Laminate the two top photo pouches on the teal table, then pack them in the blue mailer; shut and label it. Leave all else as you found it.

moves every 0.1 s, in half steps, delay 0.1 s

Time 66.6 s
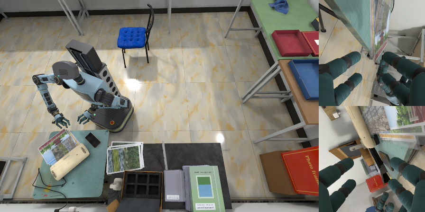C565 R266846361567519428516591539050t518467631i519533631m481533631r481467631e222781453 L300853373432534435476406476030t519523631i519477631m481477631r481523631e413826408

hold
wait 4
B501496502
B503486506
B506473512
L498500501 B509461518
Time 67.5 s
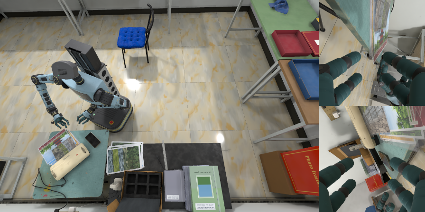C565 R260846360569519430515591539050t518467631i519533631m481533631r481467631e216781452 L294853374434534433476406476030t519523631i519477631m481477631r481523631e408826411

B512452522
B513445525
B514442527
B514442527
B513445526
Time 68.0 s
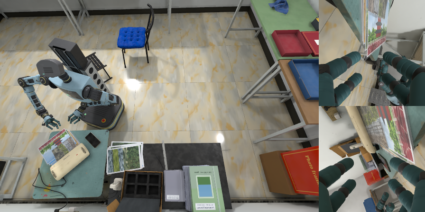C565 R238846358575519436512591540050t518467631i519533631m481533631r481467631e185781444 L271853374440534428478406474030t519523631i519477631m481477631r481523631e380826422

B512451523
B510461518
B506473512
B503486506
hold
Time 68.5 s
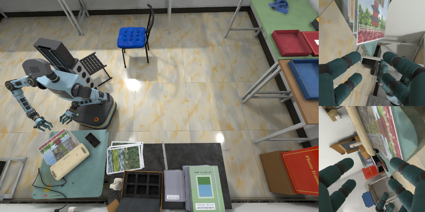C565 R224846355579519441509591541050t518467631i519533631m481533631r481467631e165781438 L255853373444534424480406473030t519523631i519477631m481477631r481523631e362826427

hold
hold
hold
hold
hold
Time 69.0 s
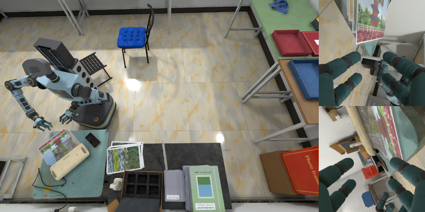C565 R224846355578519441509591541050t518467631i519533631m481533631r481467631e165781438 L256853373444534424480406473030t519523631i519477631m481477631r481523631e361826427

hold
hold
hold
hold
hold
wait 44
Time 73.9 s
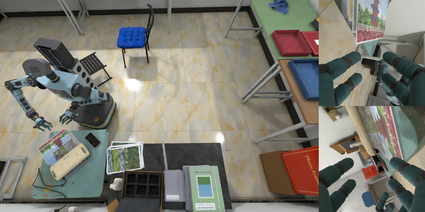C565 R224846355578519441509591541050t518467631i519533631m481533631r481467631e165781438 L256853373444534424480406473030t519523631i519477631m481477631r481523631e361826427

hold
hold
hold
hold
hold
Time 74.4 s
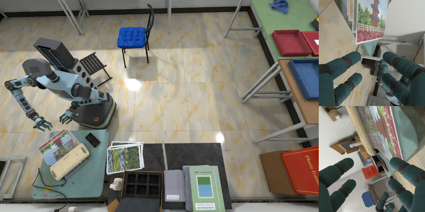C565 R224846355578519441509591541050t518467631i519533631m481533631r481467631e165781438 L256853373444534424480406473030t519523631i519477631m481477631r481523631e361826427

hold
hold
hold
hold
hold
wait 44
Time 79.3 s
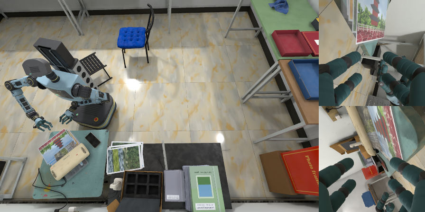C565 R224846355578519441509591541050t518467631i519533631m481533631r481467631e165781438 L256853373444534424480406473030t519523631i519477631m481477631r481523631e361826427

hold
hold
hold
hold
hold
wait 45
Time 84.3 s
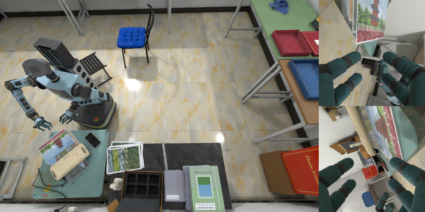C565 R224846355578519441509591541050t518467631i519533631m481533631r481467631e165781438 L256853373444534424480406473030t519523631i519477631m481477631r481523631e361826427

hold
hold
hold
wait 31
L501508497
L499518496
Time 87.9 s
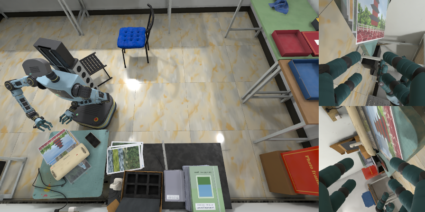C565 R224846355578519441509591541050t518467631i519533631m481533631r481467631e165781438 L256853373444534424480406473030t519523631i519477631m481477631r481523631e361826427

L499534491500502500500
L498548487
L495554482
L490550478500502500500
L485536474
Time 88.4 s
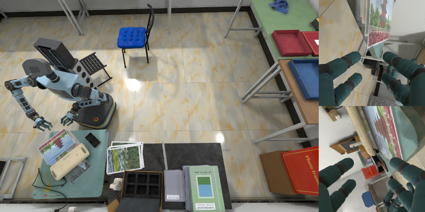C565 R224846355578519441509591541050t518467631i519533631m481533631r481467631e165781438 L255862370444534425480406473030t519523631i519477631m481477631r481523631e359828423

L481522472
L480510470
L481504472
L483502478
L487502484
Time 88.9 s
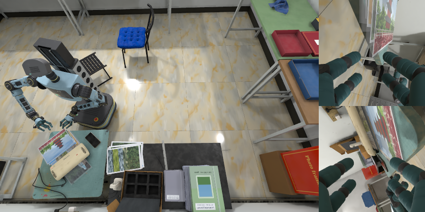C565 R224846355578519441509591541050t518467631i519533631m481533631r481467631e165781438 L250865364443534425480406473030t519523631i519477631m481477631r481523631e355829420

hold
L497498495
hold
hold
hold
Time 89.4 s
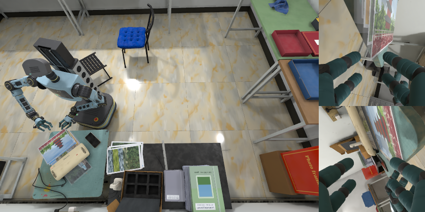C565 R224846355578519441509591541050t518467631i519533631m481533631r481467631e165781438 L249865363443534425479406473030t519523631i519477631m481477631r481523631e354830419

hold
Lt500495500i500504500m500505500r500495500
hold
Lt500495500i500504500m500505500r500495500
Lt500495500i500504500m500505500r500495500
